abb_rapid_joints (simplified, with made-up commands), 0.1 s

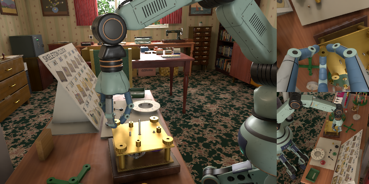R joints -40 30 75 -8 66 -118, 434 364 97, 0 0 -100, -94 33 0, 19, tips 0 -17 146, 16 8 147, -15 9 146. Torso joints 143. Base. Camera 200 816 360, 32 -89 -33, -94 -33 -2
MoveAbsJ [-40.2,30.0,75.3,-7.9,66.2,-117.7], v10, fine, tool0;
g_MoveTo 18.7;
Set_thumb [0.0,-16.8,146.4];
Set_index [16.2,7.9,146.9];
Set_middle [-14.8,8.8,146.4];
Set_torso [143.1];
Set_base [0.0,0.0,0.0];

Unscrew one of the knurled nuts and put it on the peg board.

MoveAbsJ [-40.1,29.8,75.5,-7.5,65.9,-146.0], v20, fine, tool0;
g_MoveTo 4.2;
Set_thumb [0.0,-3.7,140.0];
Set_index [-1.5,-1.5,137.2];
Set_middle [1.9,0.0,136.7];
